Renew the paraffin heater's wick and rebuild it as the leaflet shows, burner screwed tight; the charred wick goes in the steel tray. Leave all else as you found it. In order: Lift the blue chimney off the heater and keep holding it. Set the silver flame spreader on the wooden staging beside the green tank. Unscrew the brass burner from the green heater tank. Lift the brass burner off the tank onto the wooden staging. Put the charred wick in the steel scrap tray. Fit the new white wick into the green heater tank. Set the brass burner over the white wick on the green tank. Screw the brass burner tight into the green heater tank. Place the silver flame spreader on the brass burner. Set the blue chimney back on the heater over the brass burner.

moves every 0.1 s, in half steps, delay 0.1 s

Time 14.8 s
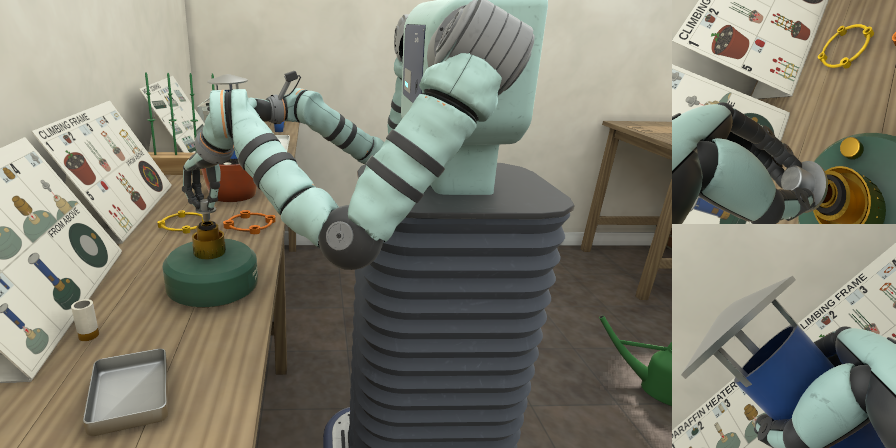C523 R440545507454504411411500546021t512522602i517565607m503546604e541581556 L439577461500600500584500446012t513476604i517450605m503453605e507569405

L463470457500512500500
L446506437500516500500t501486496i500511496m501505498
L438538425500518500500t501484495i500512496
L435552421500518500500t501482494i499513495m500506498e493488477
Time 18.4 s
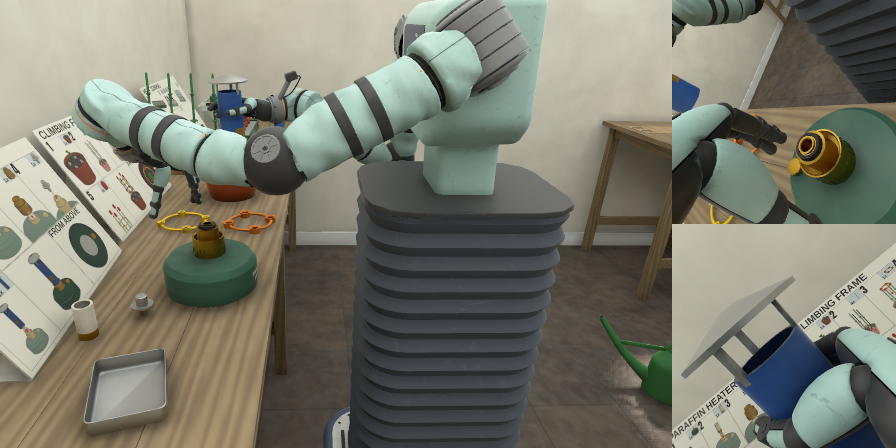C523 R440544507454504411411500546022t512521603i517565607m503547604e541581556 L432576452499600500439499421080t513507604i518414605m503415606e482542407

L550524553500552498500e495496536
Rt502521494 L531536530500532498500e499502527
L512540510e503508516
L504524499e504506507
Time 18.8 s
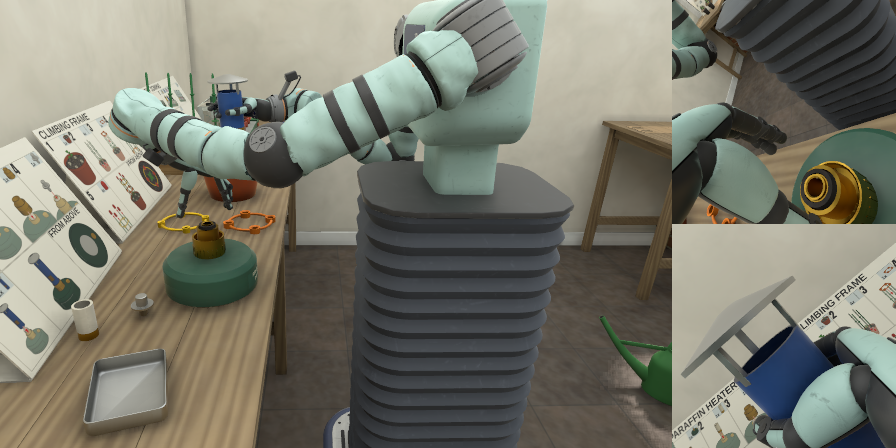C523 R440545507454504411411500546022t513522603i517565607m503546604e541581556 L440583461500600499417499444080t513507604i518414605m503415606e481543414

hold
L504498499
hold
L502500500t500497500i500501500m500502500
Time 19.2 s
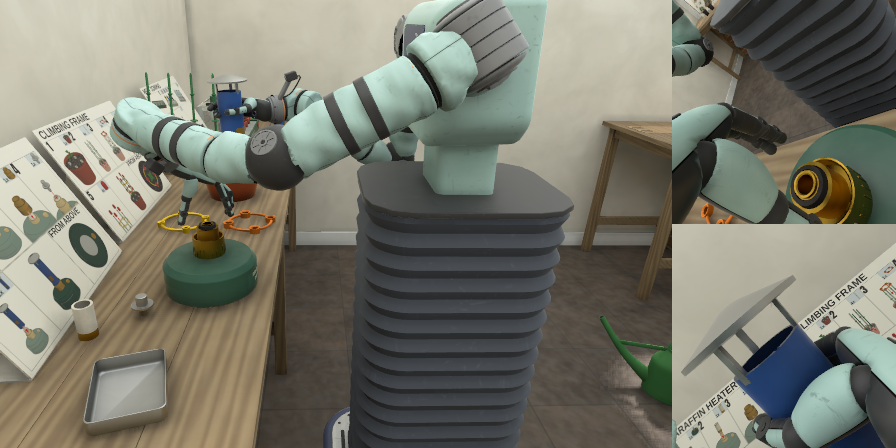C523 R440545507454504411411500546021t513522603i517565607m503546604e541581556 L440585461500600499417500444080t513507604i518414605m503415606e481543415

L502512500t500495500i500503500m500504500e500502502
L502526502502498502500t500495500i500504500e502504502
L502536500t500496500i500504500m500504500e506508507
Rt500520495i500496500 L504540499t500495500i500504500m500504500
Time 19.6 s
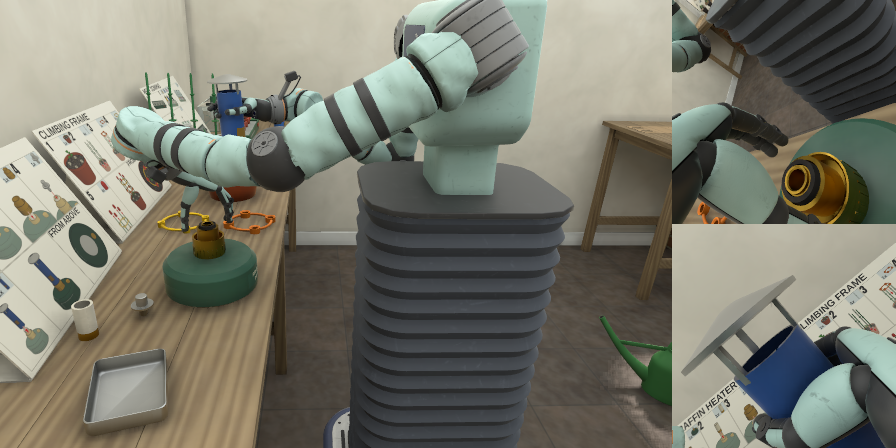C523 R440544507454504411411500546021t513522603i517565607m503546604e541581556 L440590462500600500418500443071t513502605i518419606m503418606e482544415

L504536499t500495500i500504500m500504500
L502526500t500495500i500503500m500504500
L502514500t500495500i500503500m500505500
Lt500495500i500504500m500505500
